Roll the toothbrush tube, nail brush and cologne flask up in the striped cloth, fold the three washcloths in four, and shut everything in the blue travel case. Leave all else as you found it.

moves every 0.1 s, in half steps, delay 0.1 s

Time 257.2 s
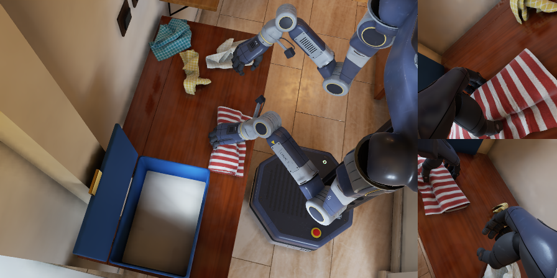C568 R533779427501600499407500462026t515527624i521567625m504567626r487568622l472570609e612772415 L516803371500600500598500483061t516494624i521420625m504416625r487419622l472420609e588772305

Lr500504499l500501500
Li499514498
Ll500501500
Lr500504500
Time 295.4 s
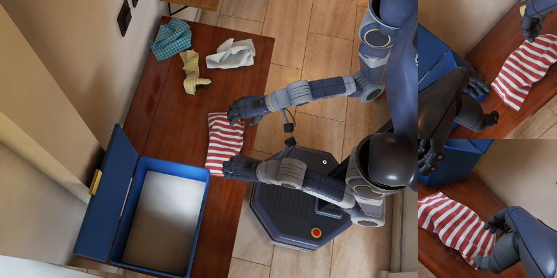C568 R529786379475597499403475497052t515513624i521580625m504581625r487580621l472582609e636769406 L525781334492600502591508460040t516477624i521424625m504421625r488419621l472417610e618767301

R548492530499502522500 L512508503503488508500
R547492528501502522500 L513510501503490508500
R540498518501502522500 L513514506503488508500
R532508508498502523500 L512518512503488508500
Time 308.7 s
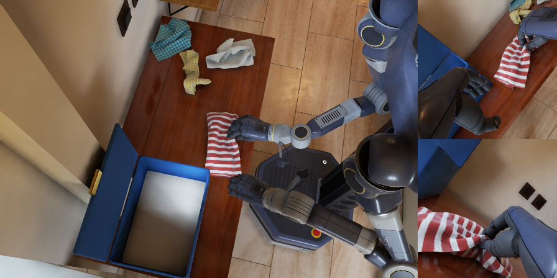C568 R520796370437576514426435517000t518541625i522553626m509550627r487547622l472548609e641765396 L529780319489599507581514443052t515487624i521420626m504420625r488419621l472417610e622746262

Re473516545
Re472514542
Re472512538
R499498502e474508532
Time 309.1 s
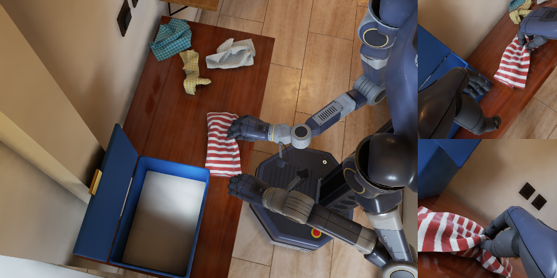C568 R520796370437576514426435517000t518541625i522553626m508550627r487547622l472548609e636769406 L529780319489599507581514443052t515487624i521420626m504420625r488419621l472417610e622746262

Re476506529
Re478506525
R499496502e482504520
R495488502500498496500
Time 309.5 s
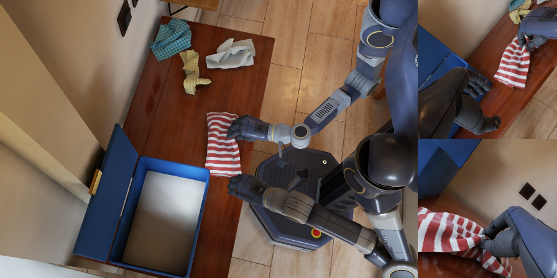C568 R520796370437576514426435517000t518541625i522553626m508550627r487547622l472548609e630771412 L529780319489599507581514443052t515487624i521420626m504420625r488419621l472417610e622746262

R490480502499496493500
R488476503499496493500
R488476503499496493500
R488476503499496493500
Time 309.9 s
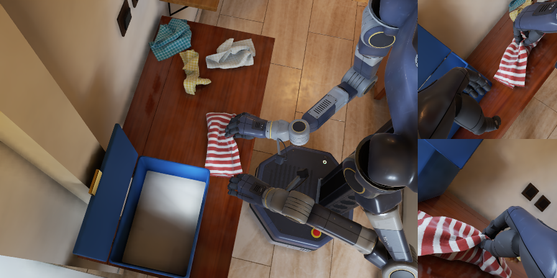C568 R518792371440579512422439516000t518541625i522553626m508550627r487547622l472548609e628771414 L529780319489599507581514443052t515487624i521420626m504420625r488419621l472417610e622746262

R488476503499496493500
R487476505498496495500
R485478504498496495500
R482480505498498495500
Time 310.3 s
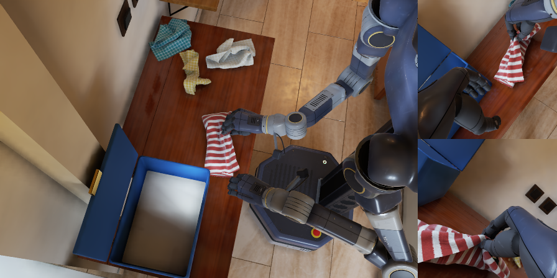C568 R515787371444582509419443514000t518541625i522553626m508550627r487547622l472548609e624772414 L529780319489599507581514443052t515487624i521420626m504420625r488419621l472417610e622746262

R482480505498498495500
R484482506499498493500
R484480506501498494500
R483480503500496496500
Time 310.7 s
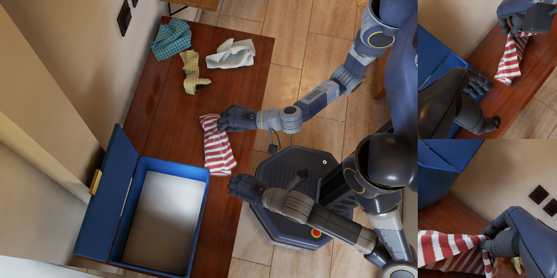C568 R511784372448585508416447513000t518541625i522553626m508550627r487547622l472548609e618772416 L529780319489599507581514443052t515487624i521420626m504420625r488419621l472417610e622746262

R483480503498496495500
R484480506499498493500
R487480505498498495500
R492488503499498497500
